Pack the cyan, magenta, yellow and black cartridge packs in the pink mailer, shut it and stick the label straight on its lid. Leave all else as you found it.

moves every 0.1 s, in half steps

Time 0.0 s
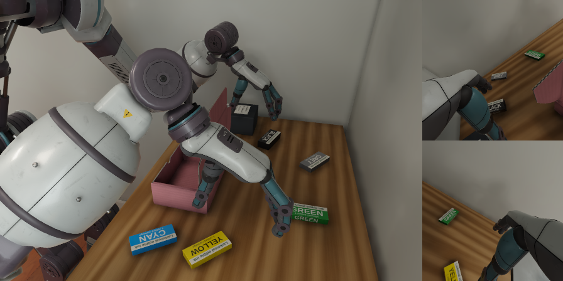C531 R513588341501600500595499468119t521486652i530630654m506630655e403589292 L534601464500600500405500533119t521514652i530370654m506370654e437613530

hold
B498498501
B492494505
B484488510
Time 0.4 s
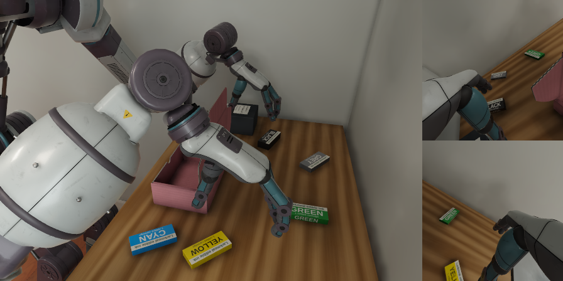C531 R512589341500600500595500468119t521486652i530630654m506630655e403589291 L532601465500600500405500532119t521514652i530370654m506370654e435613530

B475482515
B468476518
B461471522
B456466526
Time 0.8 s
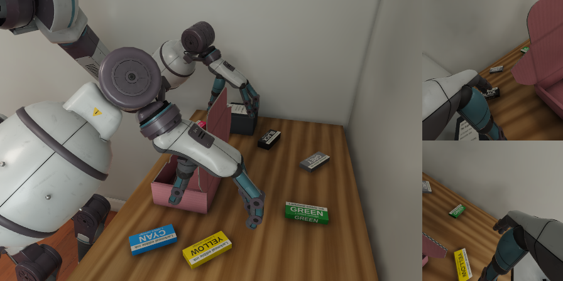C531 R500589344500600500596500474119t521486652i530630654m506630655e395589289 L514601469500600500404500527119t521514652i530370654m506370654e416613529

B453463528
B451461529
B450461530
B450461530
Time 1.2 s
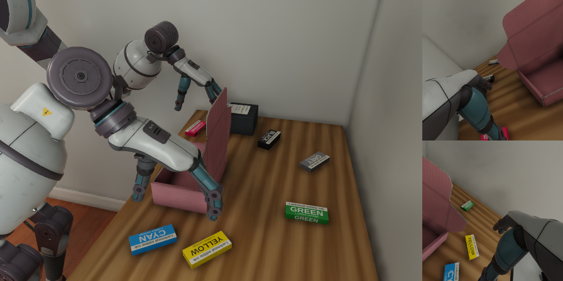C531 R483588347501600500598499482119t521486652i530630654m506630655e383589284 L486601473500600500402500518119t521514652i530370654m506370654e384613524

B451463529
B454465527
B459469525
B465473521
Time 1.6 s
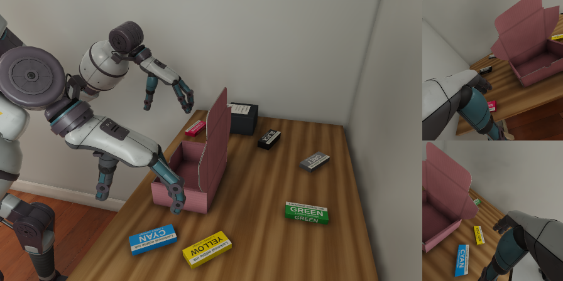C531 R467588349501600500599499489119t521486652i530630654m506630655e372589278 L460600474501600500401500511119t521514652i530370654m506370654e354613518

B472478517
B480484512
B488491508
hold
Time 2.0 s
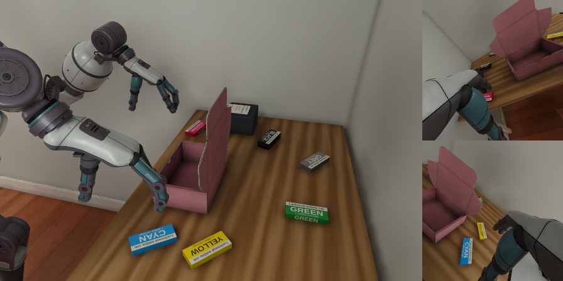C531 R460588349501600500600499492119t521486652i530630654m506630655e367589274 L450600474501600500400501508119t521514652i530370654m506370654e339613514

hold
hold
hold
hold
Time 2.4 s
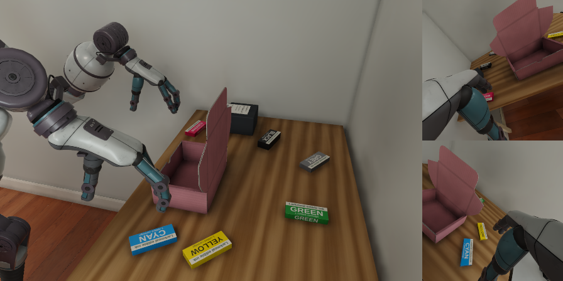C531 R461589350501600500600499492119t521486652i530630654m506630655e367589275 L451601475500600500400500508119t521514652i530370654m506370654e340613514

hold
hold
hold
hold
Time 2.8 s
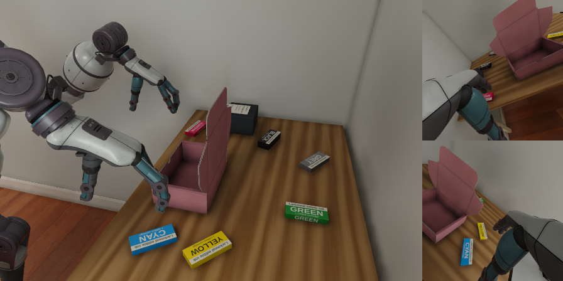C531 R461589350501600500600499492119t521486652i530630654m506630655e367589275 L450601475500600500400500508119t521514652i530370654m506370654e339613514

hold
R506502500500486500500t500502501i500498501m500498500 L525500496501506499500t500498501i500502501m500502500
R513506501499468499500t500505501i500494501m500494500 L555502493501512499500t500495501i500506501m500506500
R521510500500452497500t500508501i500492501m500491500 L586506492504518498500t500492501i500508501m500509500
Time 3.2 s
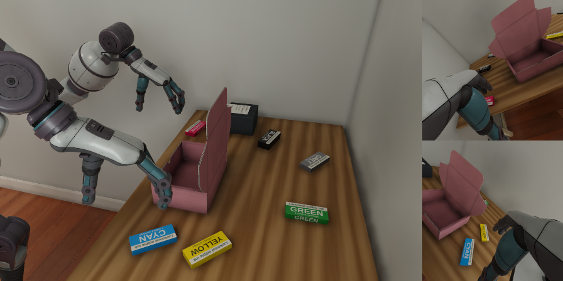C531 R462589350501600499600499507115t521490653i530624655m506626654e367588273 L457601474501600501401500513114t522510653i530376655m506374654e344612514

R525514499500442497500t500510501i500491500m500490500 L601508489504520498500t500490501i500509500m500510500
R525514499500438497500t500511500i500491500m500489500 L608506488506522497500t500489500i500509500m500511500
R525514499498436496500t500511500i500490500m500489500 L608504488504524496500t500489500i500510500m500511500
R527514500500436497500t500510500i500490500m500489500 L610504489504524496500t500490500i500510500m500511500e581474479
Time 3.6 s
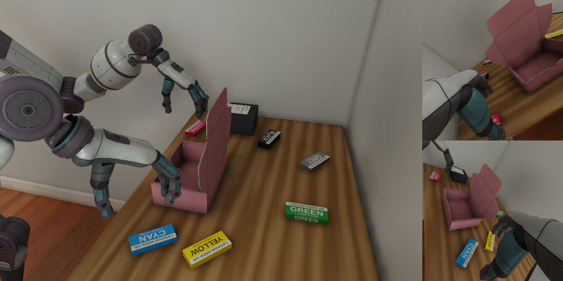C531 R468592350503600498587498549088t522504653i530612655m506612654e365583268 L479602472502600505404500529087t522496653i530388655m506388654e360606513

R527514500500436497500t500510500i500490500m500490500 L610506489504522496500t500490500i500510500m500510500
R528514499501436496500t500503500i500499500m500499500 L611506488504520496500t500497500i500501500m500501500
R528516499501436496500t500499500i500501500m500499500 L611506488504518496500t500501500i500499500m500501500
R530516500500436497500t500501500i500498500m500497500 L611506488503516494500t500499500i500502500m500503500
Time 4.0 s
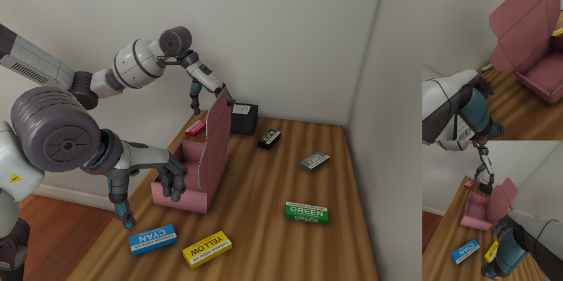C531 R473595350506600499557497582078t522509653i530608655m506607654e369579267 L502603470504600507409500542078t522491653i530392655m506393654e378600508

R531516501500436497500t500501500i500500499m500499500 L608506488503516494500t499500500i500500499m500501500
R531516501500436497500t500505500i500498500m500499500 L608506488501514496500t500495500i500502500m500501500
R533516500500438497500t500502500i500499500m500499500 L610504489501512496500t500498500i500501500m500501500
R534518501500438497500i500498500 L611506488501510496500t500499500i500502500m500501500
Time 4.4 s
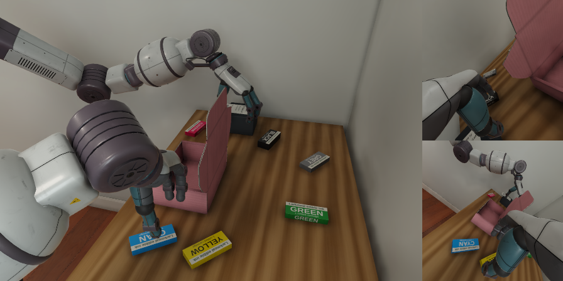C531 R480598350508600502516497599072t522512653i530605655m506605655e378576273 L524604468506600508413501550072t522488653i530395655m506396655e394590500

R538518502498438496500t500504500i500495500m500497500 L611506488501510496500t500496500i500505500m500503500
R544522502498436496500t499500500i500499500m500499500 L610510486501510496500t499500500i500501500m500501500
R548526501500436497500t500504500i500498500m500498500 L601516489504508496500t500496500i500502500m500502500
R554532500500436497500t500499500i500501500m500501500 L570530491503506497500t500501500i500499500m500499500
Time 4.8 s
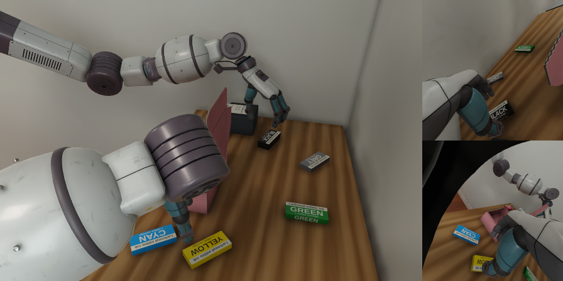C531 R489603351509599507471496596068t521515653i530603655m506603655e392571285 L546607466507599509417501555068t521486653i530397655m506397655e410577488

R552538502500440497500 L537540495
R538546502498458496500m500501500 L511532499m500499500
R523548502497476497500
R507534498
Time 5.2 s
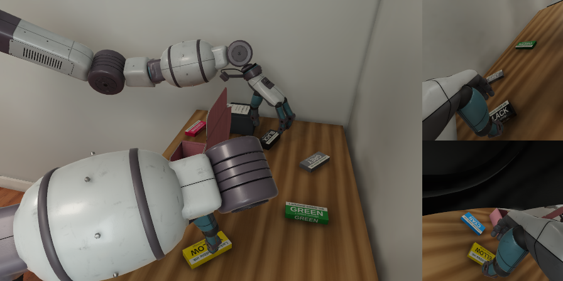C531 R496612351508599509446497584070t521513653i530603655m506604655e404566298 L548612466508599509417502556070t521487653i530397655m506396655e413574485

R501512499499498499500
hold
hold
hold
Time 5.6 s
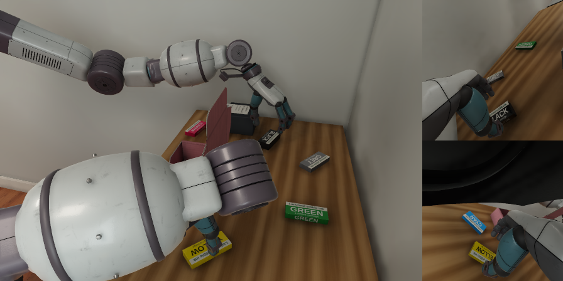C531 R496613351509599509446497584070t521513653i530603655m506604655e404566299 L548612466508599509417502556070t521487653i530397655m506396655e413575485

hold
R493520499t500503500i500496500m500496500 L502524507t500497500i500504500m500504500
R489542498t500505500i500495500m500495500 L503546511501498499500t500495500i500505500m500505500
R489558498i500495500m500495500 L502562510i500505500m500505500
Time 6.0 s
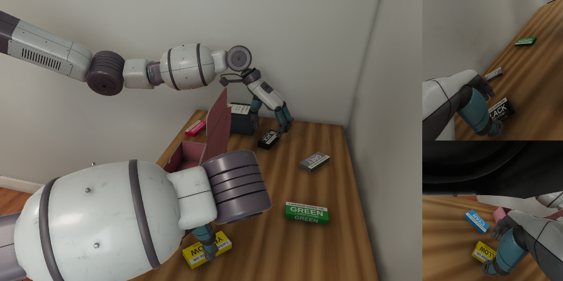C531 R495619351509599509446497584063t522517653i530599655m506600655e403568299 L549618467509599509417502555063t521484653i530401655m506400655e413575485

R497554500t500504500i500495500m500495500 L502556504t500496500i500505500m500505500
R500546500t500504500i500495500m500495500e497508506 L500546500t500496500i500505500m500505500
R500534500i500495500m500495500 L499534499t500496500i500505500m500505500
R500518500t500504500i500495500m500495500 L499520499t500496500i500505500m500505500
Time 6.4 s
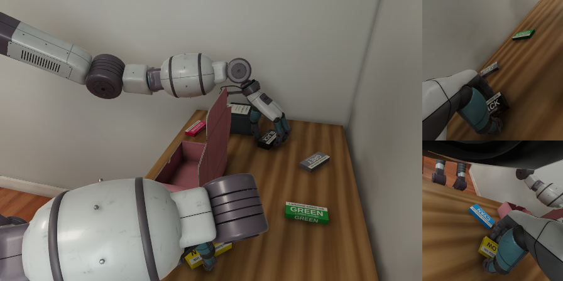C531 R495627351509599509446497584053t521520653i530593655m506593655e402571300 L549626467509599509417502555052t521479653i530407655m506406655e412578483

R497512500t500504500i500495500m500495500 L500512500t500496500i500505500m500505500
R500510500500498500500t500505500i500495500m500495500 Lt500496500i500505500m500505500
Ri500495500m500495500 Lt500495500i500505500m500505500
Rt501506500i500495500m500495500 Lt500495500i500505500m500505500
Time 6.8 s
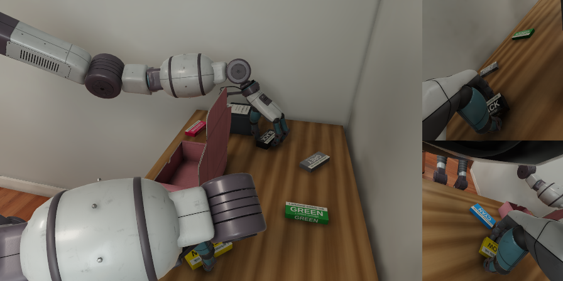C531 R494627351510599508446499584045t521522654i530587655m506587655e402571300 L549626467509599510417502555044t521478654i530413655m506413655e412577483

Rt501506500i500495500m500495500 Lt500494500i500505500m500505500
Rt501507500i500495500m500495500 Lt501493500i500505500m500505500
Rt501507500i500495500m500495500 Lt501497500i500505500m500505500
R500506503t501503500i500494500m500500499 L503506500t501495499i500501499m500501499
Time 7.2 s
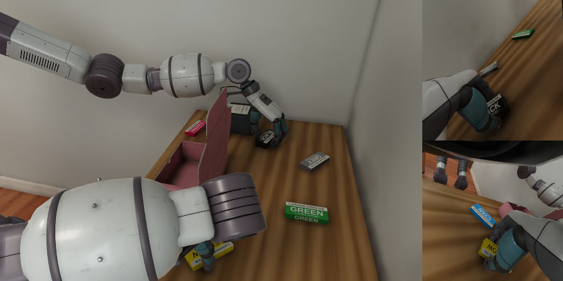C531 R494627351509599508446499584039t521523654i530582655m506583655e402571300 L549626467509599510417502555039t521476654i530417655m506417655e412577483

R500494503t501506499i500498499m500499499 L501494499t501491498i500503499m500501499
R500472500t501511498i500497499m500498499 L500474500t501487498i500504499m500502499
R497432500501504501500t501514497i500495498m500496499 L500436500499502499500i500506499m500503499
R486402501501510499500t501512498i500493498 L493404499499506499500i500507498m500504498
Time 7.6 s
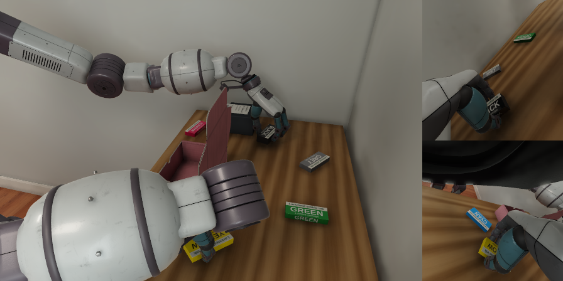C531 R494618351509599508447498585037t521526653i530583655m506583655e402570298 L549619467509599509417503556037t521474653i530416655m506416655e412577484

R455406499501526499500t500510498 L474394490499522499500
R422430497500542500500e420530403 L451410483500538500500
R401454496501556501500e396540392 L433434482500550503500
R397464501501560501500 L417452490500556503500
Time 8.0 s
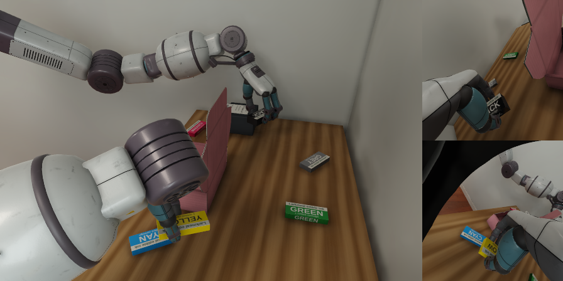C531 R479605350512599504476499597037t521525653i530582654m506583654e388574281 L538601464512599507435503576037t521474653i530417654m506416654e410576490

R400470518504562501500 L405470503499556501500
R414472538503560500500 L396486516497552503500
R450482573501546501500 L392498524499550504500
R491492600501530501500 L394502525499548504500
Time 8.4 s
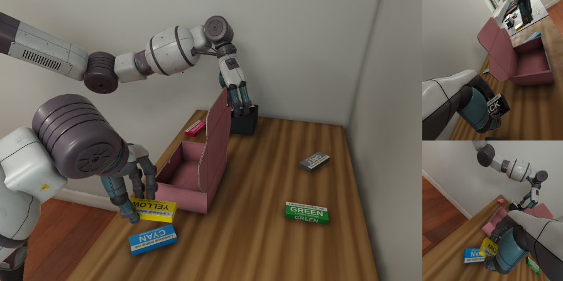C531 R465599360513599500512498599037t521525653i530582654m506583654e372579270 L517597467514599503467502594037t521474653i530417654m506416654e402580501

R524502614503516503500 L401508510499552504500
R536504612501510501500 L412512493499556504500
R541504610501508499500 L429510465499558504500
R541504607501506499500 L445512450499558504500
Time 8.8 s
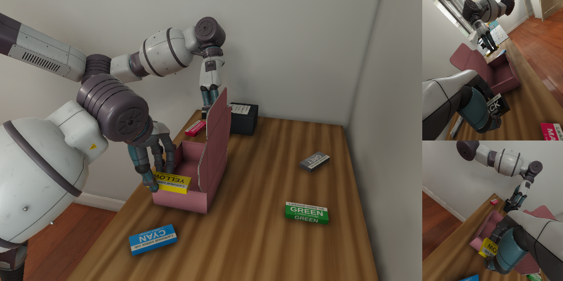C531 R472600383512599500521498598037t521525653i530582654m506583654e383583284 L501599463514599497505502600037t521474653i530417654m506416654e396583506

R539502609501506499500 L465510446500548503500
R539502606501506499500 L481510456500536503500
R533504589500506497500 L492506473500520503500e514490491
R524502565 Le507490501
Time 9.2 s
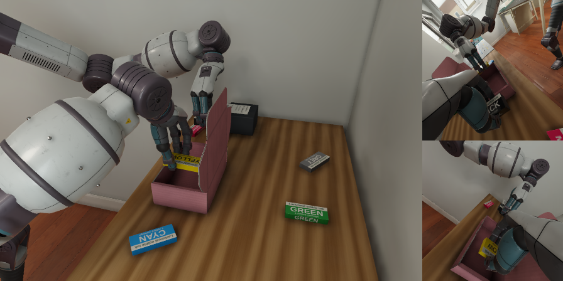C531 R479601402512599499525498597037t521525653i530582654m506583654e393583301 L497601456512599495526502596037t521474653i530417654m506416654e399582503

R513500533 Lt499489498m500504500
R503498511 L499500499499500501500
hold
hold
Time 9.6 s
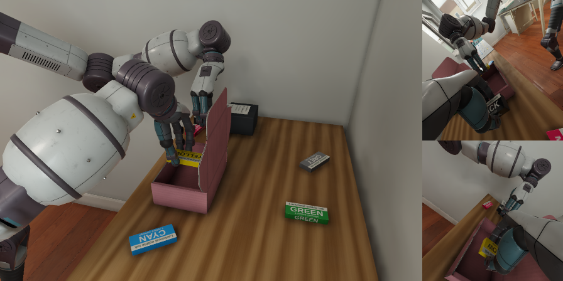C531 R480600405513599500525497597037t521525653i530582654m506583654e395583304 L497601456511599495526502596037t520474653i530417654m506416655e400582503

hold
R500500500500502500500
R503514500
R504540498
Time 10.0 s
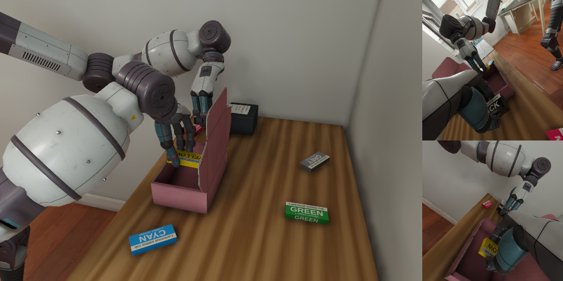C531 R480602405513599499526497597037t521525653i530582654m506583654e395584304 L497601456511599494526502596037t520474653i530417654m506416655e400582503

R504564498
R503578500
R500580500
R499578499
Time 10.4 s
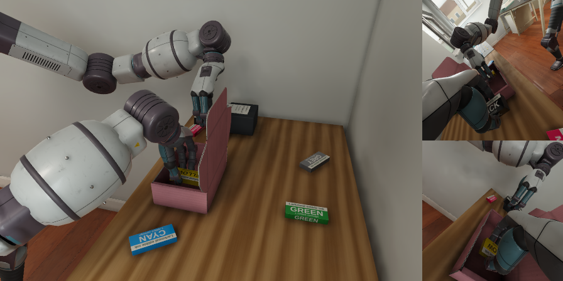C531 R481616405512599500525497597037t521525653i530582654m506583654e391589305 L497601456511599494526502596037t520474653i530417654m506416655e400582503

R499564499
R500546500500500500500
R500526500
R500510500
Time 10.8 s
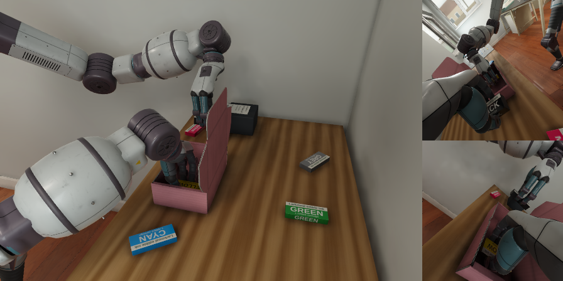C531 R481626405512599500526497597037t521525653i530582654m506583654e388592306 L497601456511599494526502596037t520474653i530417654m506416655e400582503

R500502500
Lt501490498m500505498
hold
Rt500505499i500497499m500498499
R500498500t501500500i500499500m500499500
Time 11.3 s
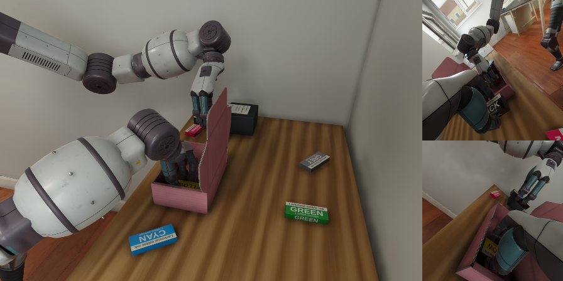C531 R481626405512599499525497597038t521525653i530583654m506583654e388592306 L497601456511599494526502596037t521474653i530417654m506417655e400582503

R500496500t500499500i500501500m500501500
R500494500i500501500
R500490500t499500500i500501500m500502500
R500484500t500499500i500501500
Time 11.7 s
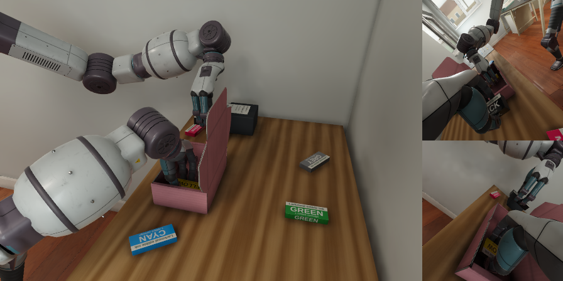C531 R481625405512599499525497597041t521523653i530584655m506585654e388592306 L497601456511599494526502596037t521474653i530417654m506417655e400582503

R500466500t500495500i500506500m500505500
R501442501t500493500i500511500m500511500
R501416499t501492500i500513500m500513500
R498402496499496501500t501491500i500513500m500513500
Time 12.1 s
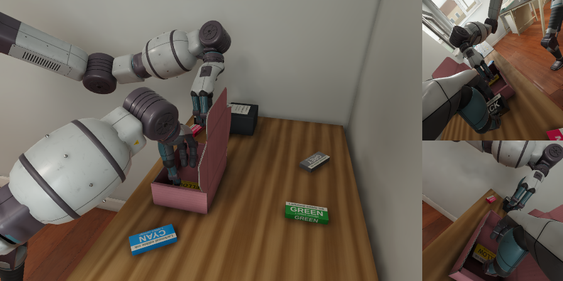C531 R481611405513599499525497597061t521515653i530597655m506597654e391589305 L497601456511599494526502596037t521474653i530417654m506417655e400582503

R493414472500488503500 L496500483
R483452436500474506500t500497500 L489500455
R475488402500462508500t500501500 L481500423
R473506389502456510500 L475500402
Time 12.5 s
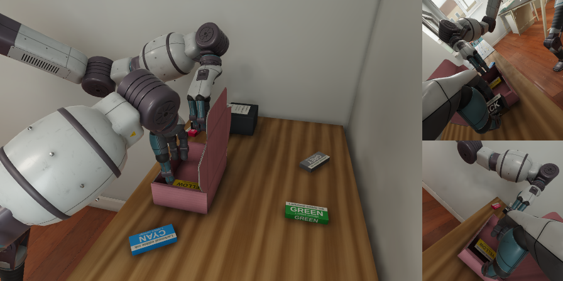C531 R477603394510599501510498600071t521511653i530603655m506603654e392582298 L495601448511599494526503596037t521474653i530417654m506417655e399584500

R472512391501456511500 L474500395500498500500
R471514392499456510500e488476451 L474500395
R471516395498456511500e491474457 L476514408
R472520394498456511500e493476464 L481540432
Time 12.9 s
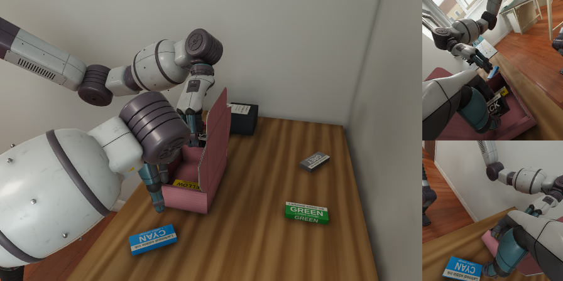C531 R471605370503600503475498597070t521512653i530603655m506603654e389578287 L489603425511599495525502597037t521474653i530417654m506417655e399589492

R476530413498464509500 L489562458
R486542447497478506500 L496572483
R495542479 L498574496
R498526496 L499570501499500499500
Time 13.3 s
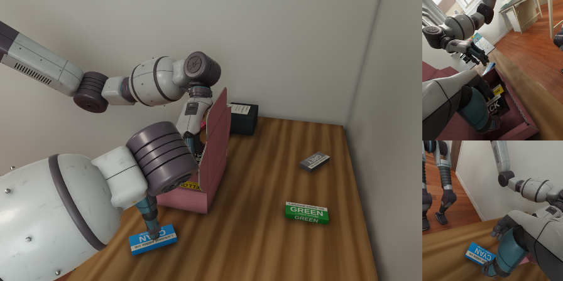C531 R468612360499600502462497593070t521512653i530603655m506603654e387578284 L488617422511599495525502597037t521474653i530417654m506417655e396594489

L500558500
L500542500
L500522500
L499512501
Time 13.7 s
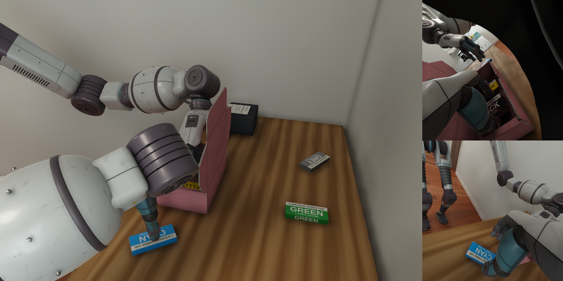C531 R468613360499600502462498593070t521512653i530603655m506603654e387578284 L488625421511599494525503597037t521474653i530417654m506417655e393597488

R500500500
hold
L500498500
hold
R500504500t500502500i500498500m500498500 Lt501492499i500504499m500503499
R500522500501498501500t500505500i500495500m500495500 L500498500t500497500i500501500m500501500
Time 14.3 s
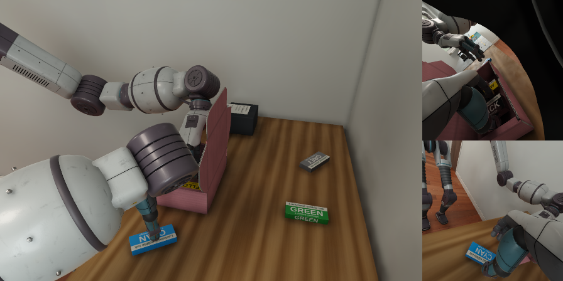C531 R468613360499600502462498593070t521513653i530602655m506602654e387578284 L488625422512599494525503597037t521474653i530417654m506417655e393597489

R500544500501496501500t500505500 L500496500t500501500i500499500m500499500
R500556500t500505500i500495500m500495500 L500494500
R500556500t500504500i500495500m500495500 L500492500t500501500i500499500m500499500
R499546499t500504500i500495500m500495500 L500486500i500499500m500499500
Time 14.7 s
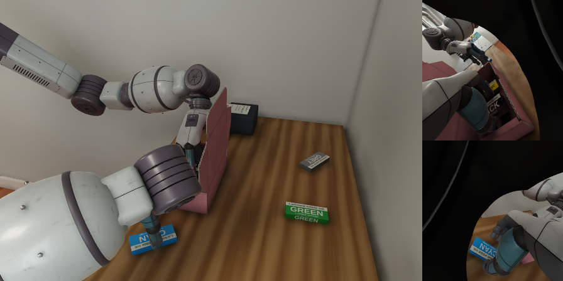C531 R468623360498600503461497592057t522519653i530596655m506596654e386581286 L488624422512599494525503597041t521476653i530415654m506415655e393597489

R500534500t500504500i500495500m500495500 L500476500t500503500i500497500m500497500
R500520500t500504500i500495500m500495500 L500452500t500506500i500492500m500492500
R500512500t500504500i500495500m500495500 L500428503t500508500i500489500m500488500
Rt500504500i500495500m500495500 L500406508500496500500t501509500i500488500m500487500
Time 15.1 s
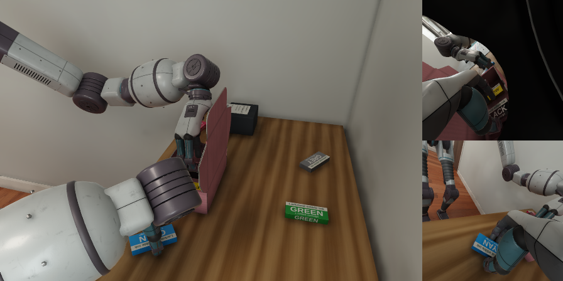C531 R468627360499600502461497592047t522522653i530589655m506589654e385582287 L488615422512599494525502597054t521482653i530408654m506407655e396594490

Rt500505500i500495500m500495500 L500406521500488503500t501508500i500489500m500490500
Ri500495500m500495500 L500438554499470504500t501504499
R499506501t500506500i500495500m500495500 L500478589499452504500t500501500
Rt500501500i500498500m500499500 L500504610499442507500t500499500
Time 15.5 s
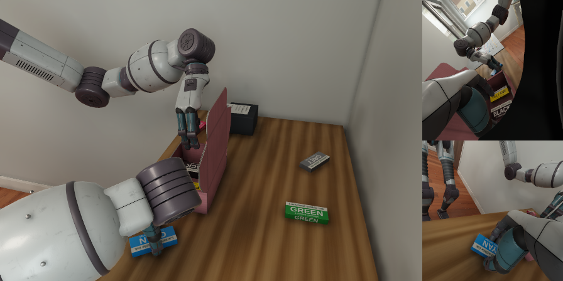C531 R468627360499600502461498592040t522524654i530584655m506584655e385582287 L488602432511599497506503600071t521488653i530397654m506397655e394592497

Rt500505499i500498499 L498508612497440506500e435524560
Rt500509498i500497499m500499499 L500510610497438506500e435524554
Rt500513498i500495499m500498499 L499512608499438504500e434520551
Rt500511499 L498510609499440504500e437514548
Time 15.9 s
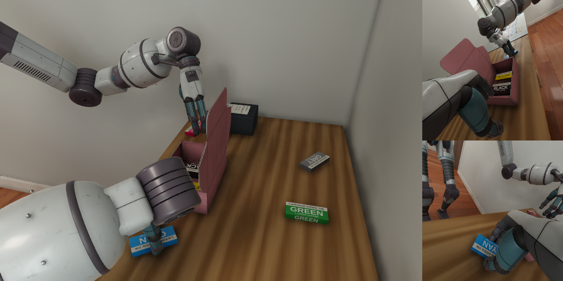C531 R468627360499600502461498592039t521525653i530583654m506584654e385582287 L487603452508600498468504595070t521488653i530397654m506397655e380597509

Rt501511499i500494499m500497499 L497510611499442504500e438512544
Rm500496499 L497512611497440506500
L500510610499440504500
Rm500497499 L499512608499440504500
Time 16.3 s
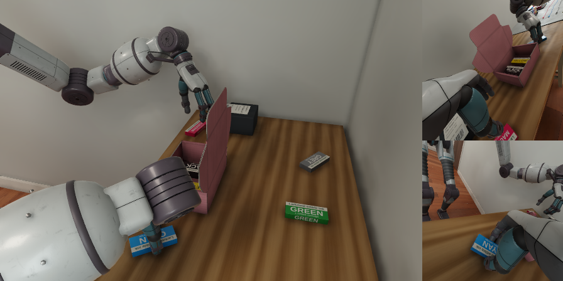C531 R468627360499600502461498592038t521525653i530583655m506583654e385582287 L487605477504600499428504569070t521487653i530397654m506397655e368599517

L499518602497444503500
L498534571499462501500
L499544537501480501500e473518494
L500534508
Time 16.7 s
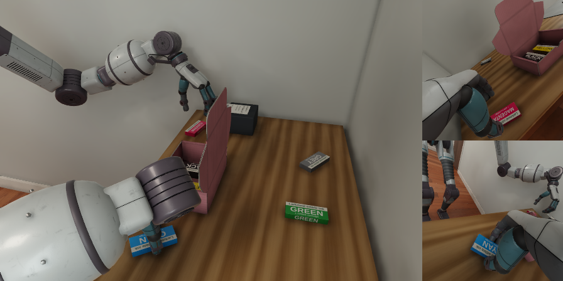C531 R468627360499600502461498592038t521525653i530583655m506583654e385582287 L486611492503600498411503546070t521487653i530397654m506397655e360601520

L501516499
hold
L500502500
R499504501 L500504500t500498500i500502500m500502500
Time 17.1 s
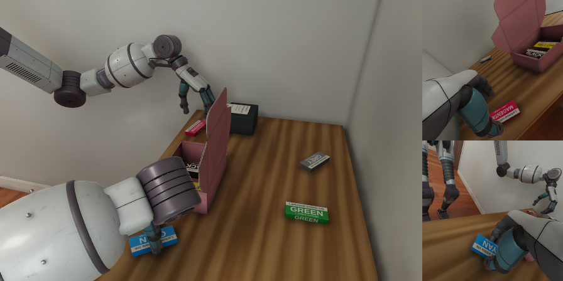C531 R468627360499600502461498592037t522525653i530583655m506583654e385582287 L486613492503600499411503545070t521487653i530397654m506397655e360602519

R500492500 L497520500t500495500i500505500m500505500
R500472500 L493540499500502500500t500495500i500505500m500506500
R503434503 L493554499t500495500i500505500m500506499
R503406511501502499500e519468488 L496552499t500496500i500505500m500506499
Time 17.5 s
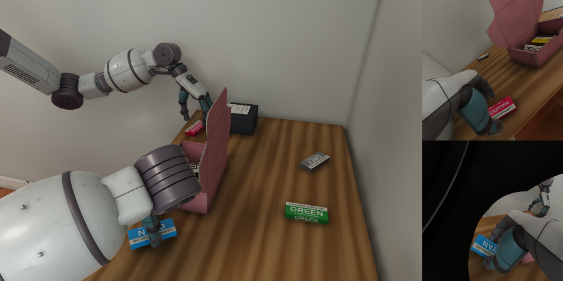C531 R469619361499600502461497592037t522526653i530583655m506583654e386581286 L485621492502600499411503546058t522482653i530403654m506404654e357604518

R514400532501508499500 L500544500t500496500i500505500m500505500
R522416556500516500500 L500534500t500496500i500505500m500504500
R534436579500522503500 L501522501t500496500i500505500m500504500
R540452590500528500500 L500514500t500496500i500505500m500505500
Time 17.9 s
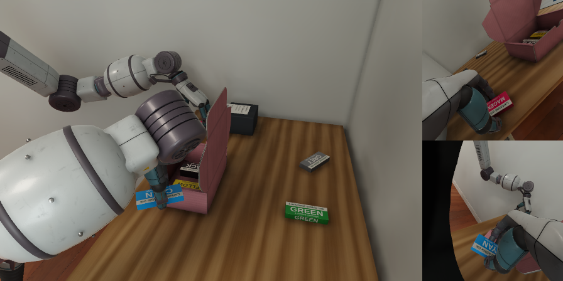C531 R473602373499600503472497596037t522526653i530583655m506583654e393575290 L485627492503600499411503546048t522478653i530409654m506410654e355606517

R541468597500536500500 L500506500t500496500i500504500m500505500
R543482601500544500500 Lt499495500i500505500m500505500
R545494603501552499500 Lt499495500i500504500m500505500
R543504598501554499500 Lt499494500i500504500m500505500
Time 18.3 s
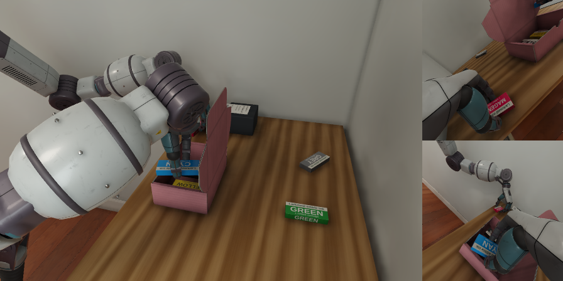C531 R481599391499600502499498600037t522526653i530583655m506583654e399576301 L485627492502600499411502546041t522476654i530414654m506415654e355606517

R535508580500548497500 Lt500494500i500505500m500505500
R524508560500536497500 Lt500497500i501500500m500501500
R513506531501520499500 Lt500494499i500501500
Lt500490498i500503499m500501499
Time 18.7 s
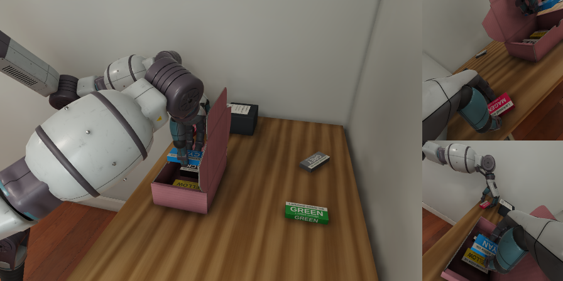C531 R486600403499600503525498597037t522526653i530583655m506583654e401578308 L485627492502600499411502546039t522476654i530416655m506417655e355606517

R503502500 Lt500488498i500506499m500503499
R501502501500500497500
R501502501 Lt500488498i500506499m500505499
hold
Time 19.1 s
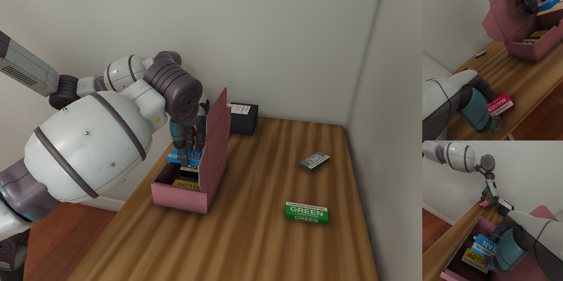C531 R486600403501600503525497597037t522526653i530583655m506583654e400578307 L485627492502600499411502546037t522474653i530417655m506418655e355606517

hold
hold
hold
R503502500
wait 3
R499524501 L501492499
